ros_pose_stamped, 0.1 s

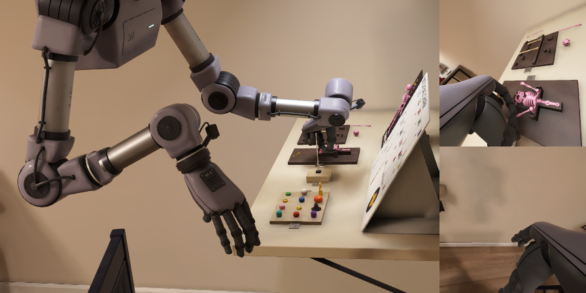R 326 -305 162, -8 23 -97, 84 -50 -19, 96, tips 15 -12 123, 26 105 124, 5 106 125, -16 106 122, -40 102 103. L 397 477 31, 1 2 -100, 72 -70 0, 0, tips 15 -38 108, 21 -51 110, 5 -45 62, -12 -43 56, -28 -40 51. Base. Camera 678 -1446 724, -28 91 -32, 96 26 -11
right_pose: {position: {x: 0.3262, y: -0.3050, z: 0.1622}, orientation: {x: -0.867, y: -0.483, z: -0.019, w: 0.121}}
right_gripper: {position: 0.0960}
right_thumb: {thumb_x: 0.0150, thumb_y: -0.0121, thumb_z: 0.1231}
right_index: {index_x: 0.0259, index_y: 0.1055, index_z: 0.1244}
right_middle: {middle_x: 0.0050, middle_y: 0.1064, middle_z: 0.1253}
right_ring: {ring_x: -0.0161, ring_y: 0.1062, ring_z: 0.1217}
right_little: {little_x: -0.0397, little_y: 0.1020, little_z: 0.1032}
left_pose: {position: {x: 0.3970, y: 0.4768, z: 0.0314}, orientation: {x: -0.921, y: -0.390, z: -0.011, w: 0.007}}
left_gripper: {position: 0.0000}
left_thumb: {thumb_x: 0.0153, thumb_y: -0.0376, thumb_z: 0.1084}
left_index: {index_x: 0.0212, index_y: -0.0512, index_z: 0.1100}
left_middle: {middle_x: 0.0050, middle_y: -0.0447, middle_z: 0.0624}
left_ring: {ring_x: -0.0117, ring_y: -0.0425, ring_z: 0.0557}
left_little: {little_x: -0.0278, little_y: -0.0402, little_z: 0.0505}
base: {forward: 0.0000, left: 0.0000, turn_left: 0.000}

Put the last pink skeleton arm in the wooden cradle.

right_thumb: {thumb_x: 0.0150, thumb_y: -0.0120, thumb_z: 0.1231}
right_index: {index_x: 0.0259, index_y: 0.1054, index_z: 0.1244}
right_ring: {ring_x: -0.0161, ring_y: 0.1062, ring_z: 0.1218}
left_pose: {position: {x: 0.3971, y: 0.4767, z: 0.0303}, orientation: {x: -0.921, y: -0.390, z: -0.011, w: 0.007}}
left_thumb: {thumb_x: 0.0163, thumb_y: -0.0443, thumb_z: 0.1052}
left_index: {index_x: 0.0212, index_y: -0.0453, index_z: 0.1066}
left_middle: {middle_x: 0.0050, middle_y: -0.0448, middle_z: 0.0624}
left_ring: {ring_x: -0.0116, ring_y: -0.0426, ring_z: 0.0556}
left_little: {little_x: -0.0273, little_y: -0.0395, little_z: 0.0511}
base: {forward: 0.0000, left: 0.0001, turn_left: 0.000}
